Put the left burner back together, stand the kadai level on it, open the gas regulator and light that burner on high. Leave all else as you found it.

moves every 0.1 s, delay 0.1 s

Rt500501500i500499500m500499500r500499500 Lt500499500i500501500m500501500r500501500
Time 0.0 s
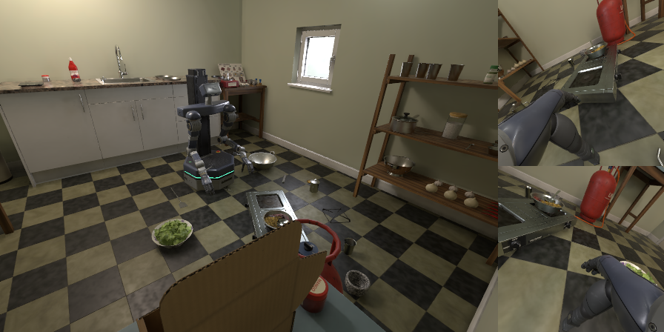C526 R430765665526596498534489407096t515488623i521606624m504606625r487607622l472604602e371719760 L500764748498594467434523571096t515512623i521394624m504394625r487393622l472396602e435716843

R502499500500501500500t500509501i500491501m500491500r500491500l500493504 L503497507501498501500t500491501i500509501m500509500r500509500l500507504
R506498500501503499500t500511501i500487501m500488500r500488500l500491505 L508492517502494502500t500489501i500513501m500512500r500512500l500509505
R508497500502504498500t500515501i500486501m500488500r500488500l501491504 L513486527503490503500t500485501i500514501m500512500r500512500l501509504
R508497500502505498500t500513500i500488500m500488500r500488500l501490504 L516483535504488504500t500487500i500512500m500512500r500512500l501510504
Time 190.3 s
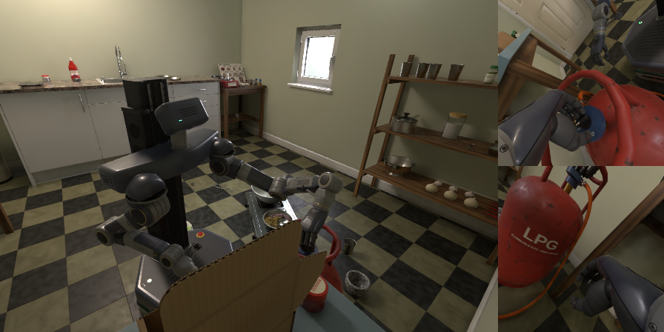C526 R475714392531594486585466461031t515524624i521569626m504570626r487570621l472572609e364672435 L558661411514598485581498559033t515477624i521429626m504429625r487428622l472426609e540648485

hold
Lt500495500i500506500m500506500r500505500
Lt500496500i500506500m500506500r500505500l500505500
Lt500496500i500506500m500506500r500505500l500505500
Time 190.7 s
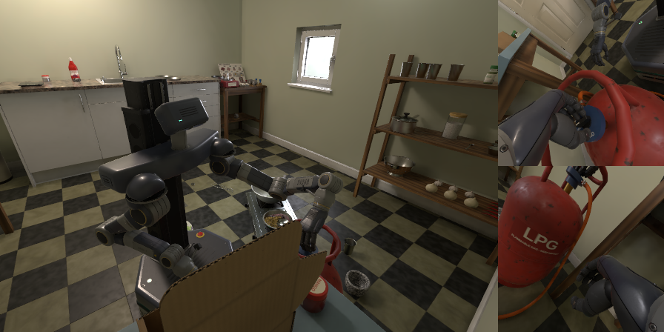C526 R475714392531594486585466461031t515524624i521569626m504570626r487570621l472572609e364672435 L558661411514598485581498559021t515472624i521435626m504436626r487434622l472432609e540648485

Lt500496500i500507500m500506500r500505500l500505500
Lt500496500m500506500r500505500l500505500
Lt500496500i500502499m500503500r500505500l500505500
Lt499496500m500500499r500505500l500505500
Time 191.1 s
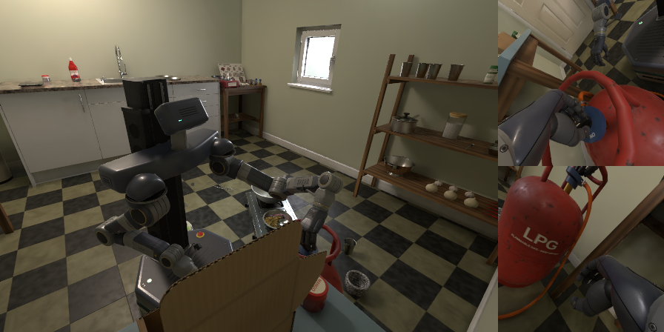C526 R475714391531594486585466461031t515524624i521569626m504570626r487570621l472572609e364672435 L558660410514598485581498559012t516467624i521439627m504441626r487440622l472439609e540648485

Lt499495500r500505500l500505500
Lt500495500r500505500l500505500
Lt500495500r500506500l500505500
Lt500495500l500504500
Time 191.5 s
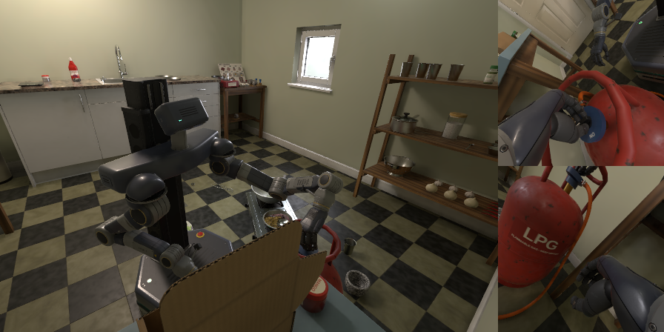C526 R475714392531594486585466461031t515524624i521569626m504570626r487570621l472572609e364672435 L558660410514598485581498559009t515462625i521438626m503439625r487446622l472445609e540648485

Lt500498499i500503499r500499500l500499500
Lt501487495i499509497m501504498l500497500
Lt503477489i499516495m501508497
Lt504471486i499520493m501509496
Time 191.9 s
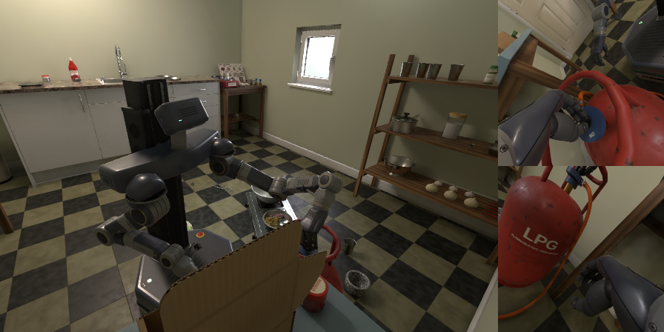C526 R475714392531594486585466461031t515524624i521569626m504570626r487570621l472572609e364672435 L558660411514598485581498559006t515459624i521437626m504440625r487446622l472444609e540648485

hold
Li499520492m500509496
Ll500501500
Li499521492
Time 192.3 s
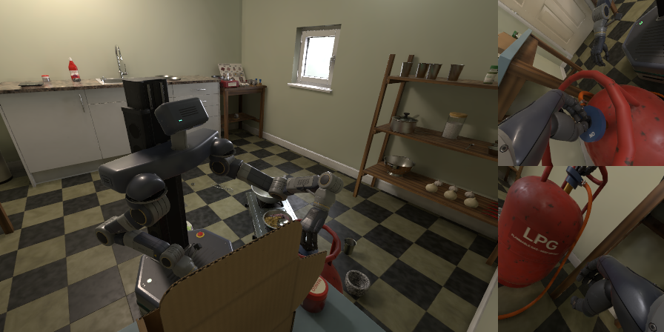C526 R475714392531594486585466461031t515524624i521569626m504570626r487570621l472572609e364672435 L558660411514598484581498559005t515459624i521437626m504440625r487445622l472443609e540648485

hold
hold
L500500501500496500500
L500500501499491501500
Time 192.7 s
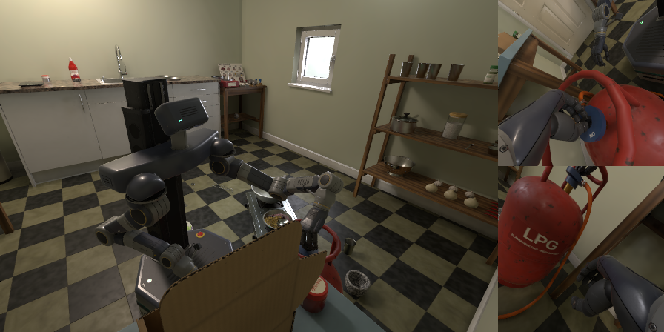C526 R475714392531594486585466461031t515524624i521569626m504570626r487570621l472572609e364672435 L558660410513598484579499561005t516459624i523438626m504440625r487445622l472444609e540648486

L500500501499487501500
L500500500498485501500
L500500501498484502500
L500500501498483502500
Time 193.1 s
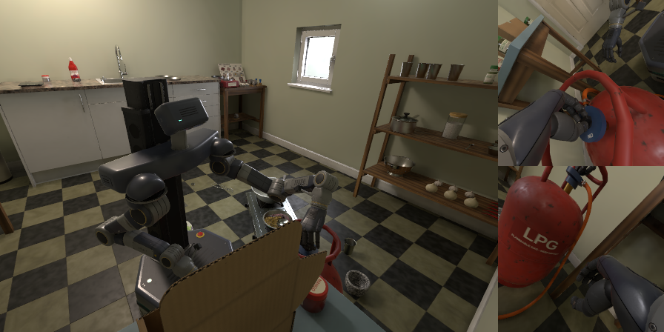C526 R475714392531594486585466461031t515524624i521569626m504570626r487570621l472572609e364672435 L558660411514598485564503576005t515459624i523438626m504440625r487445622l472444609e539654489

L500500500498482502500e497511511
L500500500497482502500
L500500500497483502500
L501500500498483503500
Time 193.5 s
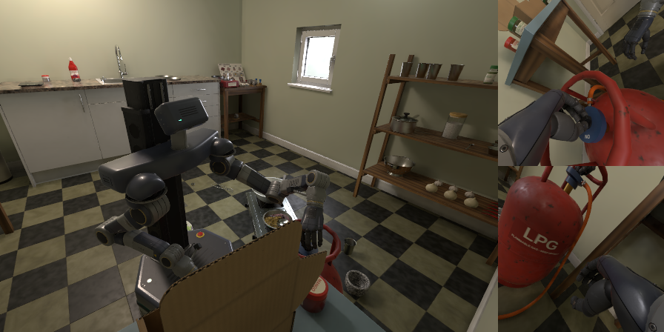C526 R475714392531594486585466461031t515524624i521569626m504570626r487570621l472572609e364672435 L558660411514598484542508590004t515458624i523441626m504439626r487445622l472444609e537659494

L501500500498482503500t504474487i497517493m501511495
L501500500497482502500
L501500500497483502500
L502500499497483502500
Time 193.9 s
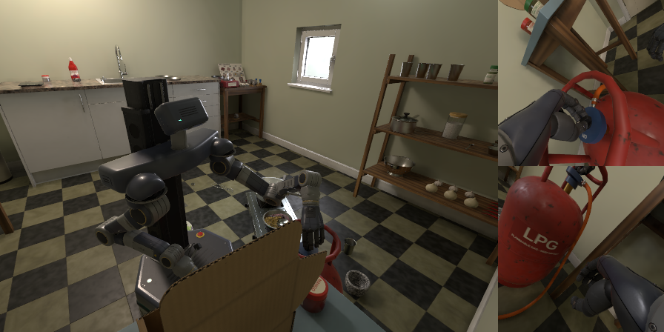C526 R475714392531594486585466461031t515524624i521569626m504570626r487570621l472572609e364672435 L558660411514598485516513598003t515458623i523440626m504438626r487445622l472444609e535664496

L502500499497482502500
L502500500497482502500
L502500500497482502500
L502500500497482503500e497506502
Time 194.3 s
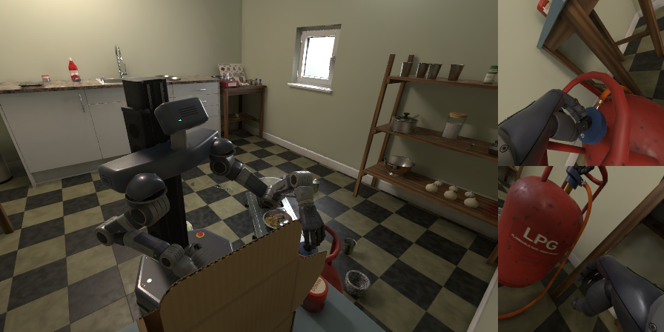C526 R475714392531594486585466461031t515524624i521569626m504570626r487570621l472572609e364672435 L558660411514598485490516598003t515458623i523440626m505439626r487445622l472444609e532667496

L503500500497482503500t505475488m500513495
L503500500497482502500
L503500500497482502500
L503500500497482502500
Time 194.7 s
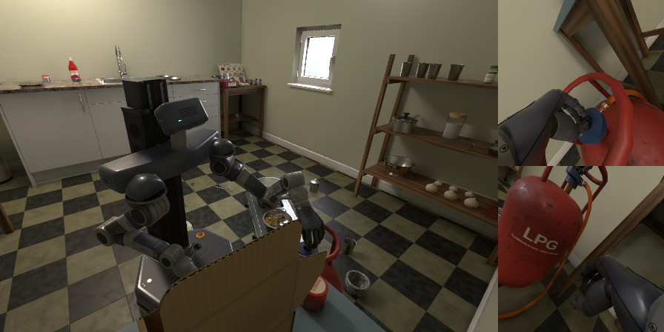C526 R475714392531594486585466461031t515524624i521569626m504570626r487570621l472572609e364672435 L558660411514598485464519591003t516458624i523440626m504440626r487445622l472444609e531669496

L503500500497482502500
L503501501497482502500
L502501501497482502500
L503501501497483502500
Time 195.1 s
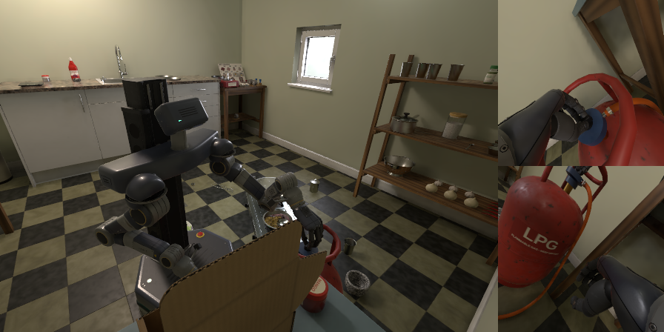C526 R475714391531594486585466461031t515524624i521569626m504570626r487570621l472572609e364672435 L558660410514598485441521578003t517459624i523441626m504440626r487445622l472444609e530671493

L503501501498486502500
L503501501499489502500
L503501501499493501500
hold
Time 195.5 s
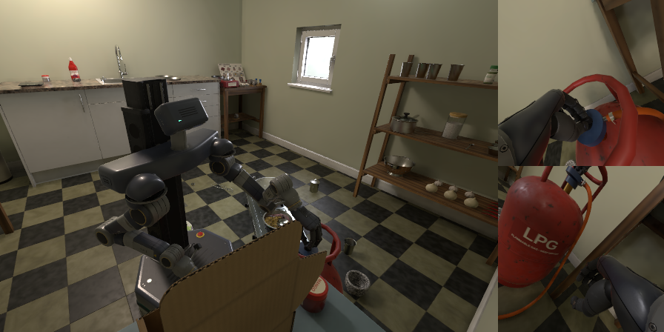C526 R475714391531594486585466461031t515524624i521569626m504570626r487570621l472572609e364672435 L557660410514598484429521567004t515459624i523442625m504439626r487445622l472444609e529671491

hold
Lt504479491i498511495m500510495
Lt501493498i499504499m500503499
Lt500501500i500499500m500499500r500499500l500499500
Lt500502500i501498500m500498500r500497500l500497500
Lt499503500i501497500m500497500r500496500l500496500
Lt498504500i500496500m500496500r500495500l500495500
